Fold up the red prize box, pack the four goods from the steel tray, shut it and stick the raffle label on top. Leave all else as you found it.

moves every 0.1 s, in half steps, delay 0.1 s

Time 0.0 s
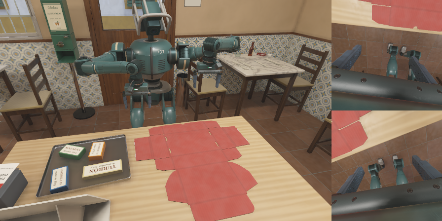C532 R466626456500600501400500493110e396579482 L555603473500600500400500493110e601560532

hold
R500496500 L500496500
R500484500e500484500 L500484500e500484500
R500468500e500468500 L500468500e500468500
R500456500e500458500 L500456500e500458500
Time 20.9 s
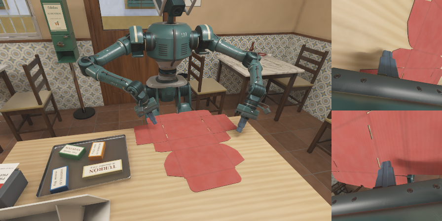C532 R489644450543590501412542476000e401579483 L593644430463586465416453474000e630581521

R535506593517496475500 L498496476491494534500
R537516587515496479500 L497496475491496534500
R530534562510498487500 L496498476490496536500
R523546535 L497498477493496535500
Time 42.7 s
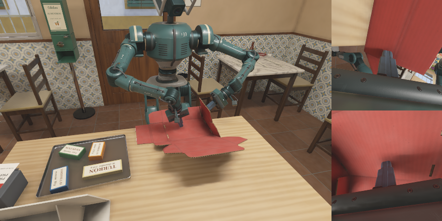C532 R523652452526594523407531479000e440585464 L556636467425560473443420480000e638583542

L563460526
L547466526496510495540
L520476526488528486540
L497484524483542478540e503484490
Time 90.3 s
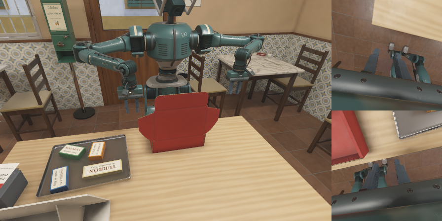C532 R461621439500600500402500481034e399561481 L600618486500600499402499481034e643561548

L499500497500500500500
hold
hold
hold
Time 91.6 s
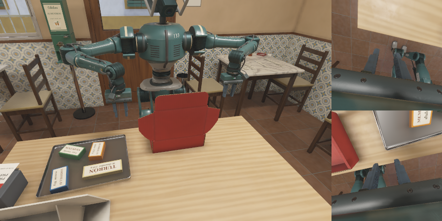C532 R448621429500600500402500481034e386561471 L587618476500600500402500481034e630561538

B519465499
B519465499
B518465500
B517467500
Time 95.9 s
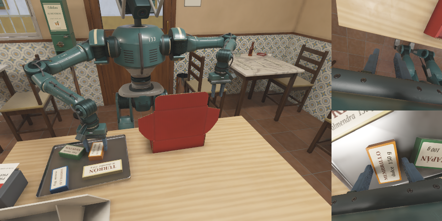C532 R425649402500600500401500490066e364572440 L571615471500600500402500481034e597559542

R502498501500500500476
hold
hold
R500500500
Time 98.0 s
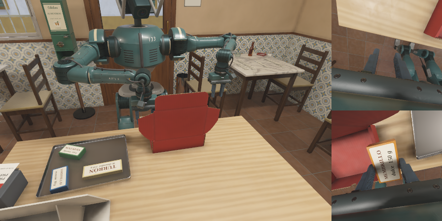C532 R482624421499600500402499482055e404564424 L571615471500600500402500481034e597559542

R619504499499496497500e618506512
R619504499e619504522
R609504500498498499500e607502531
R566504500e566504523
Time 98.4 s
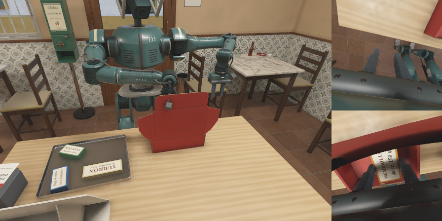C532 R508626421499600501402500480054e430565427 L571615471500600500402500481034e597559542

R523500497e518500509
hold
hold
hold
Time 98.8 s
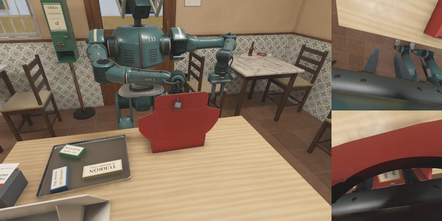C532 R513626421500600500402500480054e439566430 L571615471500600500402500481034e597559542

hold
R500532500
R501566498
R501576498
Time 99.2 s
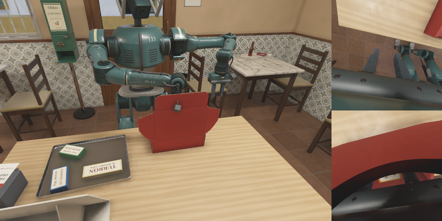C532 R513631421500600500402500480054e439567430 L571615471500600500402500481034e597559542

R499568497
R498554499
R499540502
R500530500e502510504
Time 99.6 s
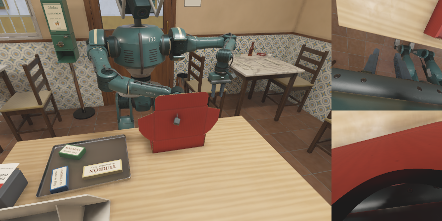C532 R513645421500600500402500480054e440576432 L571615471500600500402500481034e597559542

R502526501500500500510e507506504
R500514500500500500507
hold
hold
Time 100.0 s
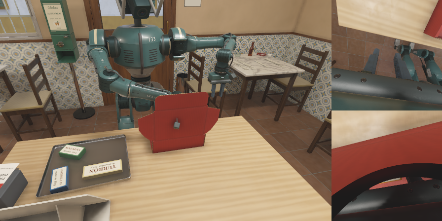C532 R513649421500600500402500480062e441578433 L571615471500600500402500481034e597559542

hold
hold
R501500498
hold
hold
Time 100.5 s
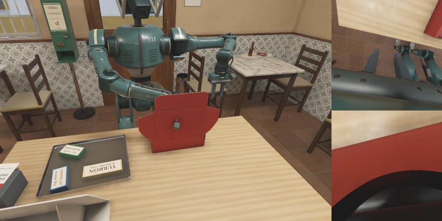C532 R513649421500600500402500480062e441578433 L571615471500600500402500481034e597559542

R501470503
R500438504
R497412505
R492400509500498500512
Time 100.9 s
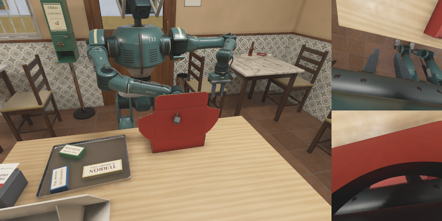C532 R513640421500600500402500480062e440575432 L571615471500600500402500481034e597559542

R461414507500492500500e453452477
R428436504502484501500e421460472
R396468498502478501500e395476472
R379492495502474501500
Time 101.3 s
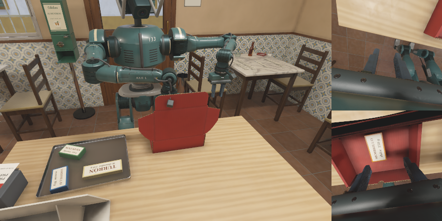C532 R502623422500600499404500472074e430565427 L571615471500600500402500481034e597559542

R370502495502472501500
R369504494502470501500
R369506494501470503500
R370506492501470503500e376492524
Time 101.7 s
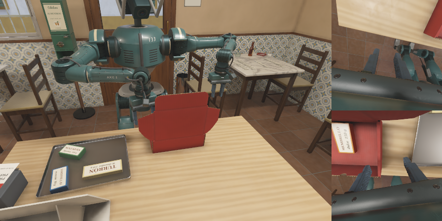C532 R474623421501600500412501452074e403564424 L571615471500600500402500481034e597559542

R371506486501470503500
R372508480502466501500
R375510472502462501500
R375510463501460503500
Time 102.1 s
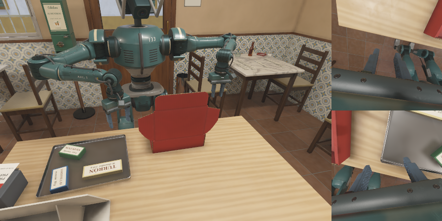C532 R447624417501600500427500432074e376563431 L571615471500600500402500481034e597559542

R377508459499460502500
R379508460499460502500e427490559
R380510459501460503500
R380508459502460501500
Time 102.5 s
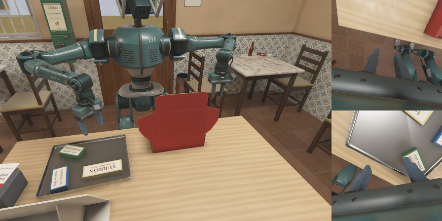C532 R419626408500600500451500413074e357562445 L571615471500600500402500481034e597559542

R379508458500460500500
R388508461499464502500
R430506477499476502500
R478502494
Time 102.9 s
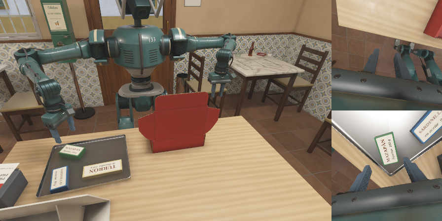C532 R394628400500600500476501403074e347562456 L571615471500600500402500481034e597559542

hold
hold
hold
hold
R503500499
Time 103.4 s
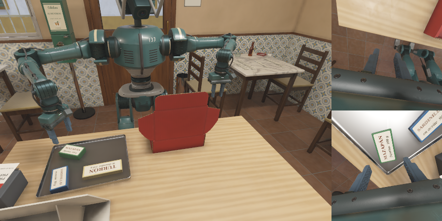C532 R394628400500600500478500402074e346562457 L571615471500600500402500481034e597559542

hold
hold
hold
R503538499500500500494
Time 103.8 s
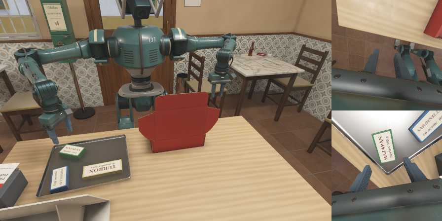C532 R394628399500600500478500402074e346562456 L571615471500600500402500481034e597559542

R504574498500502500500e509514489
R502578497
R501562498
R502552501
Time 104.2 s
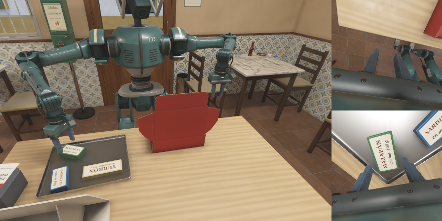C532 R394641399500600500477500403068e348565454 L571615471500600500402500481034e597559542

R500542500
R500524500
hold
hold
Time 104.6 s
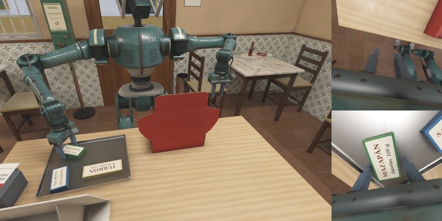C532 R394649399500600500477500403068e349568453 L571615471500600500402500481034e597559542

R500500500500500500476
hold
hold
hold
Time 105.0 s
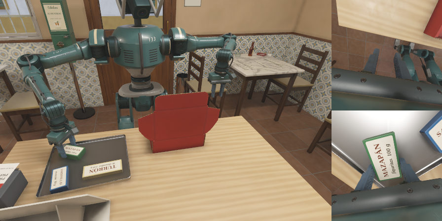C532 R394649399500600500477500403056e349568453 L571615471500600500402500481034e597559542

hold
hold
R502472501
R508446502
R534432509
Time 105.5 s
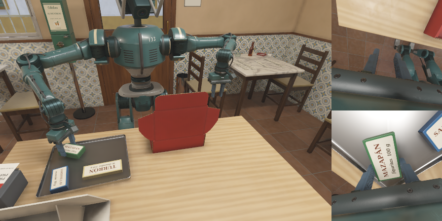C532 R395645399500600500477500403055e349567454 L571615471500600500402500481034e597559542

R562430514
R576430517e521480473
R579438519500502500500e527476467
R590452528500518500500
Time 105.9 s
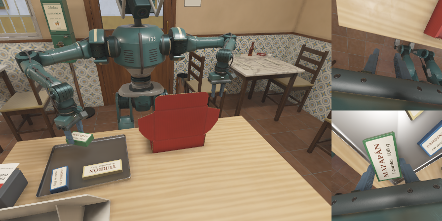C532 R408630402500600500477500403055e351564451 L571615471500600500402500481034e597559542

R601464534501534498500
R606480540501546498500
R611492545501552498500
R612498546501556498500
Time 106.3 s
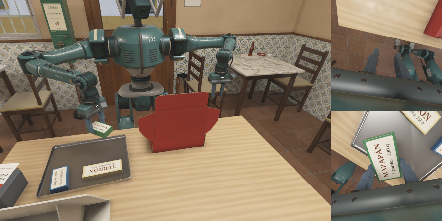C532 R430623410500600500451500413055e360562441 L571615471500600500402500481034e597559542

R612498543500556500500e585502448
R614498540500548500500e590496451
R614500535499540497500
R615502534501532498500
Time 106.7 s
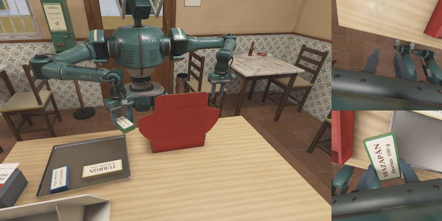C532 R455623420499600500422499437055e379562430 L571615471500600500402500481034e597559542

R617502530501526498500
R615504529499522497500
R616504528498520499500
R618506529500520500500e616502502
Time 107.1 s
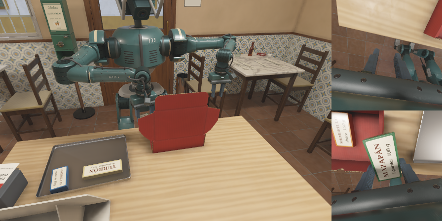C532 R481624427500600500411500454055e403564424 L571615471500600500402500481034e597560542

R618506529501522498500
R616506528499522497500
R616506528498522499500
R617504526498522499500
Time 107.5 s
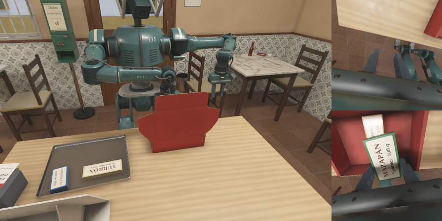C532 R507625433499600501405500469055e429566426 L571615471500600500402500481034e597559542

R608504525498520499500
R568502515499512497500
R521500503
hold
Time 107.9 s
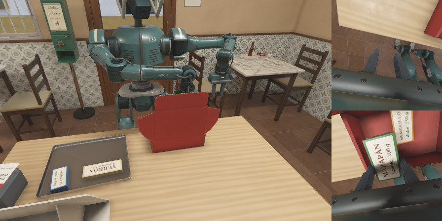C532 R526626438499600500402499480055e451567436 L571615471500600500402500481034e597559542

hold
hold
hold
R499534497e503506502
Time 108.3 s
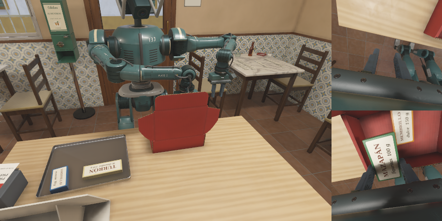C532 R525626438500600500402500480055e450567436 L571615471500600500402500481034e597559542

R501566498e503526507
R501576498e504540509
R500572500e506538510
R500558500
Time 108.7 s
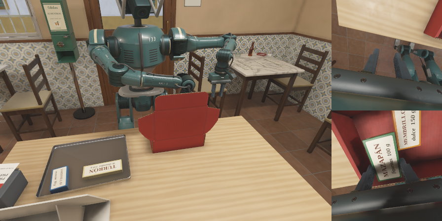C532 R525639437500600500402500480055e451572437 L571615471500600500402500481034e597559542

R500542500
R500532500
R500526500500500500510
R500516500500500500507
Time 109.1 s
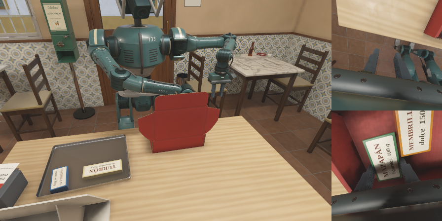C532 R525649437500600500402500480055e452578439 L571615471500600500402500481034e597559542

hold
hold
hold
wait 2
R500472500
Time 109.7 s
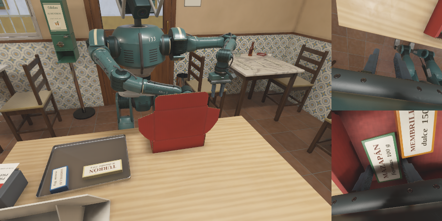C532 R525650437500600500402500480062e452579439 L571615471500600500402500481034e597559542

R500440500
R500414500
R496404500500500500512e490442482
R471410494e470448473
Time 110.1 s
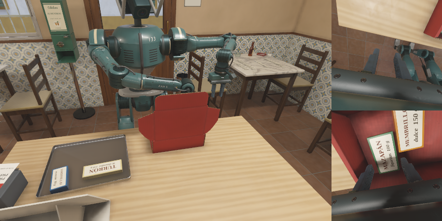C532 R525638437500600500402500480062e451574437 L571615471500600500402500481034e597559542

R440426487499498502500e438462463
R408458478500496500500e412480457
R386488472502496501500e386494457
R377502468502496501500e381496466
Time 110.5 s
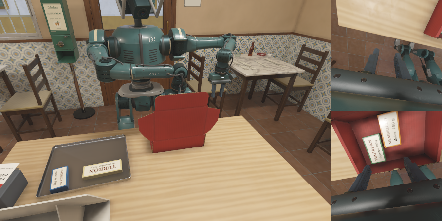C532 R513623434500600499402500478074e438565429 L571615471500600500402500481034e597559542

R376504470
R375504472501496503500
R373506471501496503500
R375506467502496501500
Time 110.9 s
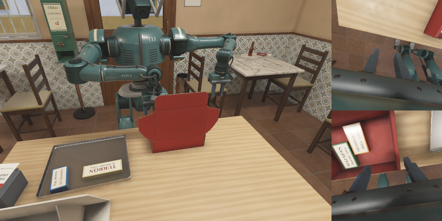C532 R486623428500600499403500476074e411564424 L571615471500600500402500481034e597559542

R376504466502496501500
R380504459502496501500e385492529
R383506446499496502500e398488534
R391506433499496502500
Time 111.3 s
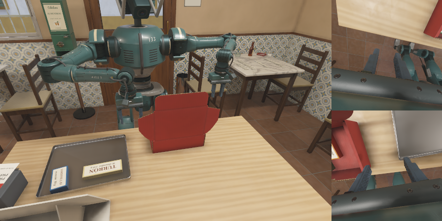C532 R460623420501600500404501473074e385564428 L571615471500600500402500481034e597559542

R401506424502494501500
R403506416502494501500
R409508415499496502500
R410508413499496502500
